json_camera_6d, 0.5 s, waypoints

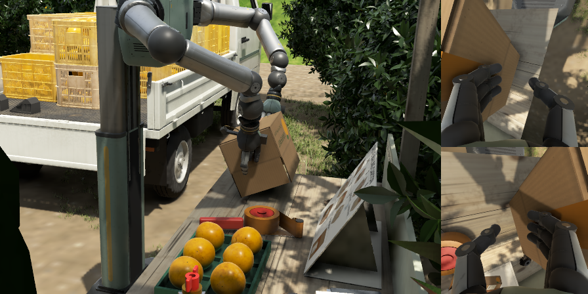R 90 54 1709, 0 75 66, 27 -64 72, 47, tips 0 -35 145, 23 31 146, 0 30 146, -23 30 146. L 182 -45 2053, -20 97 -12, 17 15 97, 48, tips 0 35 145, 23 -30 146, 0 -31 147, -23 -31 147. Base. Camera 683, 3 -96 -28
{"right": {"position": [0.090, 0.054, 1.709], "rotation": [-0.962, -0.182, 0.202, 0.272, -0.635, 0.723], "gripper": 0.047, "thumb": [0.000, -0.035, 0.145], "index": [0.023, 0.031, 0.146], "middle": [0.000, 0.030, 0.146], "ring": [-0.023, 0.030, 0.146]}, "left": {"position": [0.182, -0.045, 2.053], "rotation": [-0.964, -0.179, 0.196, 0.169, 0.155, 0.973], "gripper": 0.048, "thumb": [0.000, 0.035, 0.145], "index": [0.023, -0.030, 0.146], "middle": [0.000, -0.031, 0.147], "ring": [-0.023, -0.031, 0.147]}, "base": [0.000, 0.000, 0.000]}

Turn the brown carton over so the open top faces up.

{"right": {"position": [0.078, 0.058, 1.717], "rotation": [-0.888, 0.310, 0.339, 0.075, -0.630, 0.773], "gripper": 0.055, "thumb": [0.000, -0.035, 0.145], "index": [0.023, 0.036, 0.146], "middle": [0.000, 0.038, 0.147], "ring": [-0.023, 0.037, 0.147]}, "left": {"position": [0.172, -0.039, 2.050], "rotation": [-0.887, 0.315, 0.338, 0.398, 0.148, 0.905], "gripper": 0.054, "thumb": [0.000, 0.035, 0.145], "index": [0.023, -0.038, 0.147], "middle": [0.000, -0.037, 0.147], "ring": [-0.023, -0.036, 0.148]}, "base": [0.000, 0.000, 0.000]}
